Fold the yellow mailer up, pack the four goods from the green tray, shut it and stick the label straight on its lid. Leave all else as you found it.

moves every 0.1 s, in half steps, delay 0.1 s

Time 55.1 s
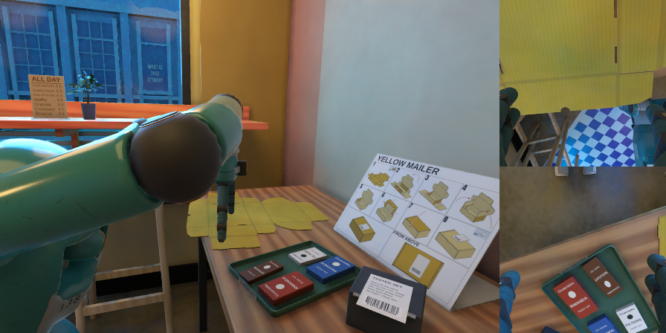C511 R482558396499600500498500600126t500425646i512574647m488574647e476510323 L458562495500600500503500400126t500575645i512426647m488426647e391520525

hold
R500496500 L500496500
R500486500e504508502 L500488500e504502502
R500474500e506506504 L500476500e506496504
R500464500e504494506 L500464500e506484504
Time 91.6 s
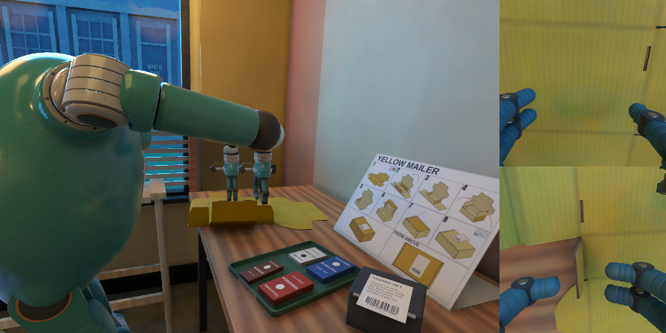C511 R507577486500600500484500599040t500471629i512528631m488528630e501509413 L479582520501600500483500599097t500557646i512444647m488443647e408508539

L498508500
hold
hold
hold
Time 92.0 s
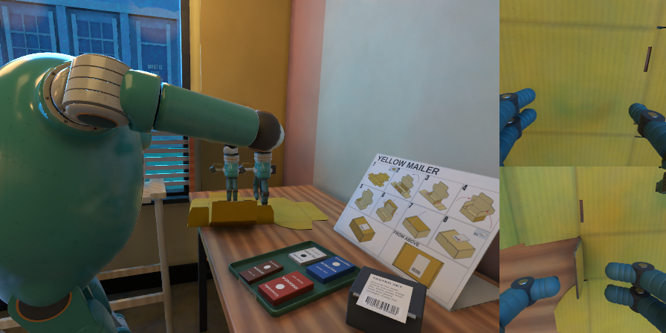C511 R507577486500600500484500599040t500471629i512528631m488528630e501509413 L479583520501600500483500599097t500557646i512444647m488443647e408508539

R500528500t500508500i500492499m500493500
R500554498t500505500i500496499m500497500
R498566498t500505499i500496499m500496499
R498562500t500500501i500497500m500497500e485526507
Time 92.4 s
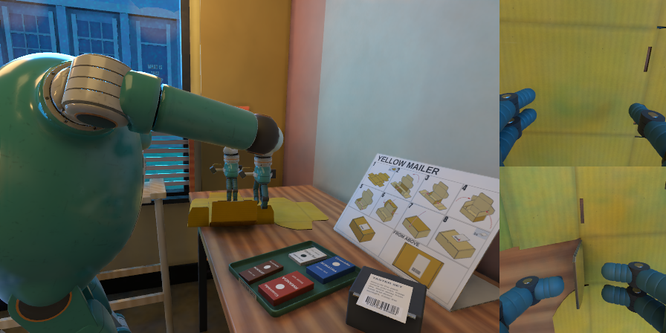C511 R507584486499600499484501599031t500476629i512524630m488524630e500514413 L479583520501600500483500599097t500557646i512444647m488443647e408508539

R498562498t500507500i500496500m500495500e485524509
R498558498t500502501i500496501
R498538498t500503500i500495501m500496501
R500512500t500502500i500496500m500496500
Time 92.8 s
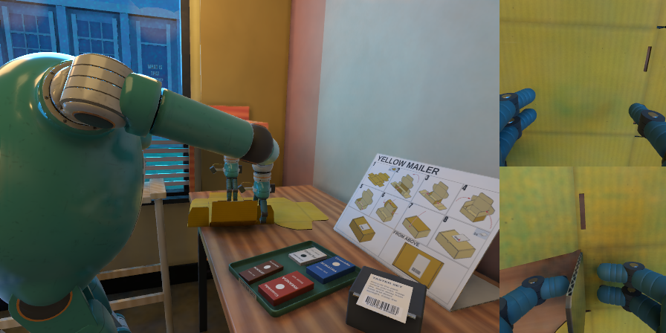C511 R506596485499600499484501599023t500480630i512520630m488520630e497518415 L479583520501600500483500599097t500557646i512444647m488443647e408508538

Rt500503500m500497500
Rt500503498i500496498m500496498
Rt500509494i500491496m500492496
Rt500500499i500499500m500499500
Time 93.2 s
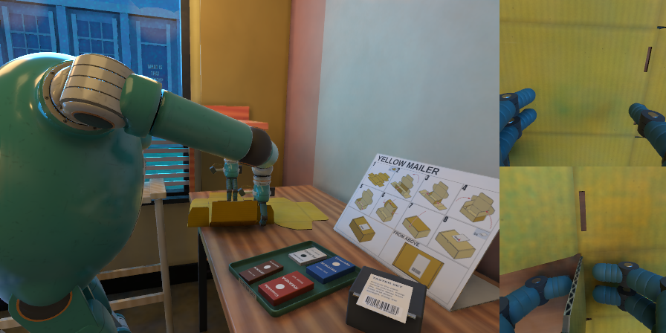C511 R506597485500600500484500599015t500483629i512515630m488515630e497518415 L479583520501600500483500599097t500557646i512444647m488443647e408508538

R498502500t500498502i500503502m500502502
R496500498
R496500498
Ri500501500
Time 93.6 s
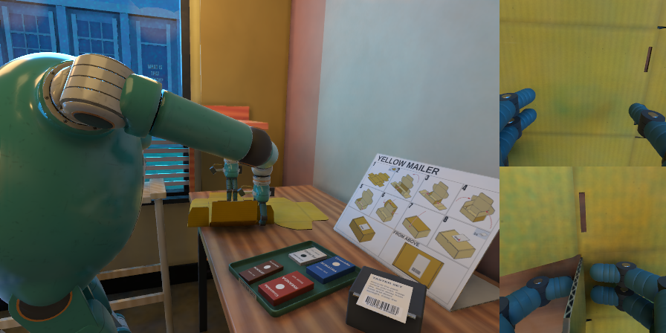C511 R506597485500600500484500599015t500483629i512516631m488515630e497518414 L479583520501600500483500599097t500557646i512444647m488443647e408508538

hold
hold
Rt500506500i500495500m500495500
hold
Ri500495500m500495500
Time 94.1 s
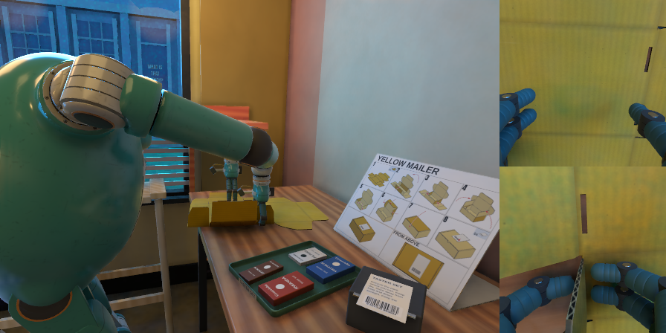C511 R506597485500600499484500599011t500485630i512514631m488513631e497518414 L479583520501600500483500599097t500557646i512444647m488443647e408508538

Rt500504500i500495500m500495500
Rt500503500i500495500m500495500
Rt500503500i500495500m500495500
Rt500499500i500499500m500499500
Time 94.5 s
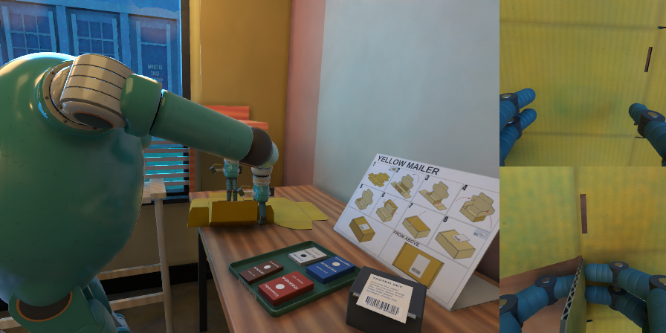C511 R506597485500600499484500599001t500490630i512508631m488508631e497518414 L479583520501600500483500599097t500557646i512444647m488443647e408508538

Rt500504496i500497497m500496497
Rt500510492i500492494m500492494
Rt500515489i500489492m500489492
Rt500513491i500490494
Ri500489494m500488493
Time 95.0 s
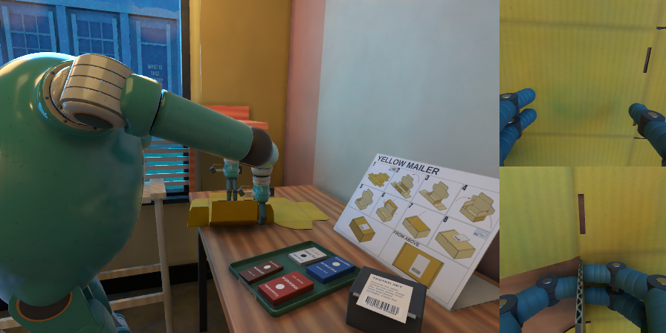C511 R506597485500600499484500599000t500492628i512507630m488507630e497518414 L479583520501600500483500599097t500557646i512444647m488443647e408508538

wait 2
R516500479500490500500
R531500456500482500500
R540500445500480500500
R540500443500480500500
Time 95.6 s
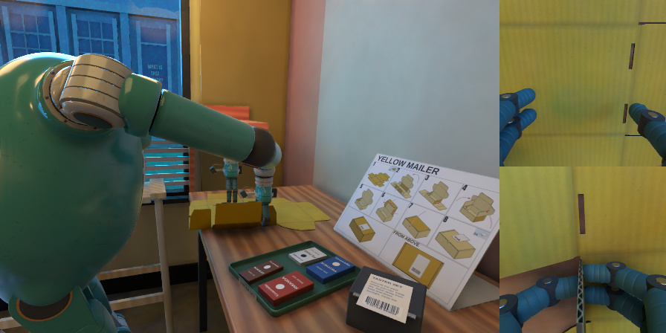C511 R509597481500600499478500598000t500491628i512507630m488506630e499518410 L479583520501600500483500599097t500557646i512444647m488443647e408508538

R542500443498478500500
R542500443498478500500
R538500447500480500500
R534500452500482500500
